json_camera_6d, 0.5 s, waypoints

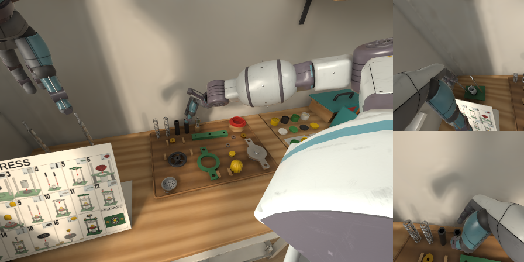R -46 -74 869, -46 68 58, -4 -66 75, 25, tips 21 26 153, 22 89 155, 9 54 93. L -303 -77 362, 1 75 66, 78 41 -47, 119, tips 22 14 152, 30 -130 154, 6 -130 154. Base. Head -52 42. Camera 638, 0 -75 -66
{"right": {"position": [-0.046, -0.074, 0.869], "rotation": [-0.887, -0.323, -0.331, -0.038, -0.663, 0.748], "gripper": 0.025, "thumb": [0.021, 0.026, 0.153], "index": [0.022, 0.089, 0.155], "middle": [0.009, 0.054, 0.093]}, "left": {"position": [-0.303, -0.077, 0.362], "rotation": [0.622, -0.523, 0.582, 0.783, 0.411, -0.468], "gripper": 0.119, "thumb": [0.022, 0.014, 0.152], "index": [0.030, -0.130, 0.154], "middle": [0.006, -0.130, 0.154]}, "base": [0.000, 0.000, 0.000], "head": [-0.907, 0.726]}

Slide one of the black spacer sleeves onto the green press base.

{"right": {"position": [-0.046, -0.054, 0.886], "rotation": [-0.882, -0.334, -0.331, -0.030, -0.662, 0.749], "gripper": 0.013, "thumb": [0.021, 0.036, 0.153], "index": [0.023, 0.081, 0.155], "middle": [0.009, 0.055, 0.093]}, "left": {"position": [-0.303, -0.077, 0.362], "rotation": [0.622, -0.523, 0.582, 0.783, 0.411, -0.468], "gripper": 0.119, "thumb": [0.022, 0.014, 0.152], "index": [0.030, -0.130, 0.154], "middle": [0.006, -0.130, 0.154]}, "base": [0.000, 0.000, 0.000], "head": [-0.907, 0.726]}
